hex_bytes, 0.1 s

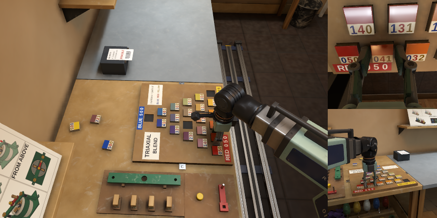R 199 812 489, 0 100 0, 4 0 100, 42. Base. Camera 842, 0 80 60, 100 0 0

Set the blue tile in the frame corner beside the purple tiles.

8008007A78008008007B1800800800
